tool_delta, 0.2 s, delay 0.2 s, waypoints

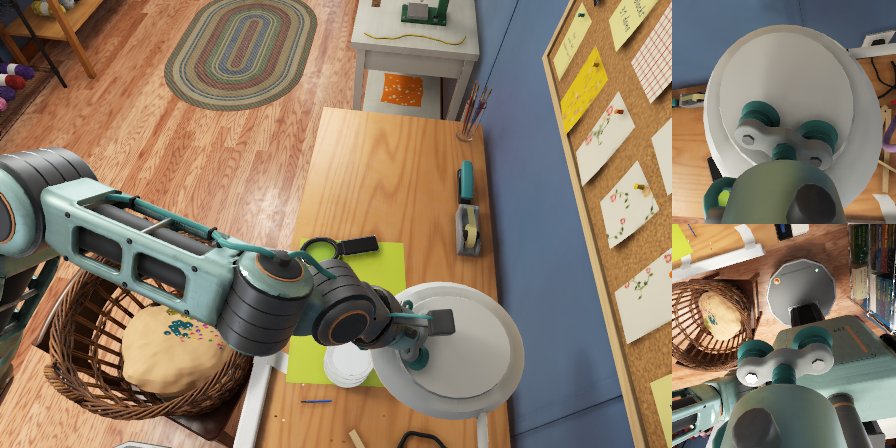R -290 387 -81, 0 100 0, -14 0 -99, 40. L 133 539 186, 66 75 6, -37 39 -84, 40. Camera 1030, 2 83 56, 100 -2 0

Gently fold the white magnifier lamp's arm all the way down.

R500500500 L477506528496500504500
